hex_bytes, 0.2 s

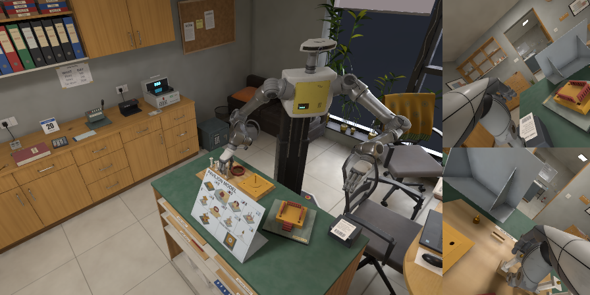R -14 1104 1370, 0 100 0, -76 0 -65, 39, tips 14 23 134, 25 78 135, 6 78 136, -11 43 71. L 603 951 1012, -29 91 -30, 62 42 66, 104, tips 9 10 133, 25 -112 135, 6 -113 135, -11 -113 131. Base. Camera 1183, -3 56 83, 100 5 0

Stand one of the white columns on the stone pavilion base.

800800800800800800C0981588C7FC80D7B47F38007B47E6800800800800800800800800800000800800800800800800800800800800800800800800800
